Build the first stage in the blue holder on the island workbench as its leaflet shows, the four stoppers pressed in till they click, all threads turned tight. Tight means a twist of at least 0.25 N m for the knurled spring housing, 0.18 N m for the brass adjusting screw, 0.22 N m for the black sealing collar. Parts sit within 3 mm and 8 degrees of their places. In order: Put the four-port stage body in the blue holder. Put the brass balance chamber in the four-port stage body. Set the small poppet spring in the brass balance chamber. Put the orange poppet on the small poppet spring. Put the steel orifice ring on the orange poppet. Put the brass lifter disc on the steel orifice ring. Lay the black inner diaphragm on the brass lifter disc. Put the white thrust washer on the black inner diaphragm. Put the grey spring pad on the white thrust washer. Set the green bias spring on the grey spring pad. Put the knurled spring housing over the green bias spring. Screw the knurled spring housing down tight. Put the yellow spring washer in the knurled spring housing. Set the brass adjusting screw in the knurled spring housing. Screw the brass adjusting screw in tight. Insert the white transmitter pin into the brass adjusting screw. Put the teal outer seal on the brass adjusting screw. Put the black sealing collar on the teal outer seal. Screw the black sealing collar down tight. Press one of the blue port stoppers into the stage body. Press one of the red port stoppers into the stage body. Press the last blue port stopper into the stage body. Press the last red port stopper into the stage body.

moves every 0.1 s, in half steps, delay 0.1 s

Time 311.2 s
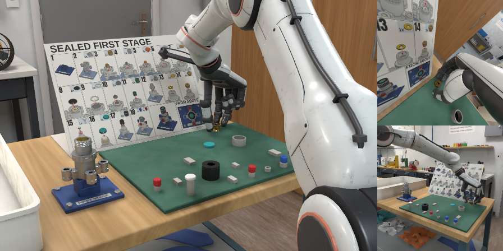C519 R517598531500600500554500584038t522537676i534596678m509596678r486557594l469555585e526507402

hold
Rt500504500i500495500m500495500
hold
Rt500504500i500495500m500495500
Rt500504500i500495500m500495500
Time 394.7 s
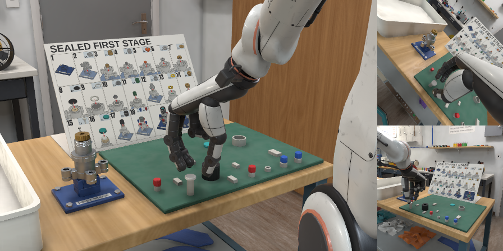C519 R501588437500600500421500561031t521540677i534593678m509593678r486557594l470555585e542474330

hold
hold
R492510494
R484520492
R487524494
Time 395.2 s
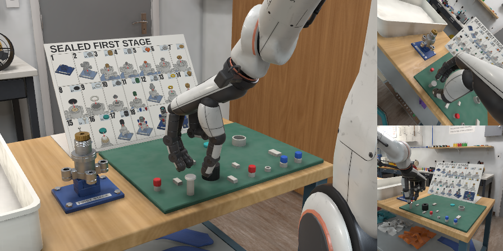C519 R500589436500600500421500561031t521540677i534593678m509593678r486557594l470555585e542474331

R497518498
R503510499
hold
hold
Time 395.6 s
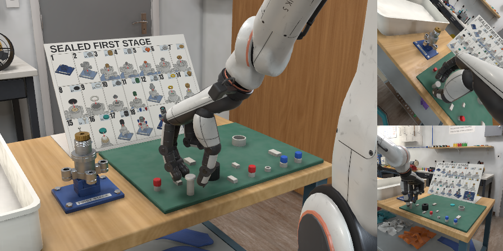C519 R499593436500600500421500561031t521540677i534593678m509593678r486557594l470555585e542474333

Rt500504500i500498500m500498500
Rt500506500i500496500m500496500
Ri500496500m500495500
R500500500t500505500i500495500m500495500
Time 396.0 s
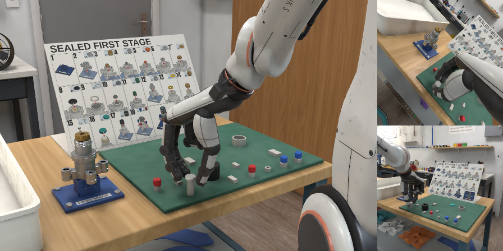C519 R499593436500600500421500561024t521544677i534590678m509590678r486557594l470555585e542474333

Rt500504500i500496500m500495500
Rt500504500i500495500m500495500
Rt500499500i500495500m500495500
Rt500499500i500495500m500495500
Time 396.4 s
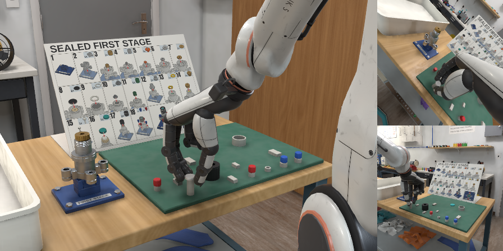C519 R499593436500600500421500561015t521548677i534585678m508584678r486557594l470555585e542474333

Rt500503500i500499500m501500500
Rt501508498i499499499m500500499r500500498l500500498
Rt501510498r500500496l501500496
Ri499496499m500497499r500500496
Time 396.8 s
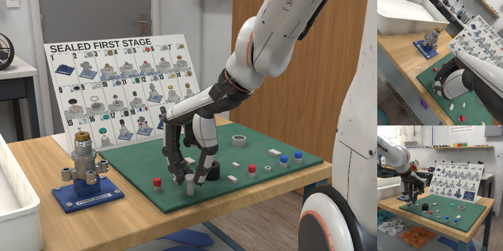C519 R499593436500600500420500561014t521549677i534584678m509583678r486557592l470556583e542474333

Rm500496499r500500496l501501496
Rr500500496l501501496
Rr500500496
R500498500r500501496l500501497
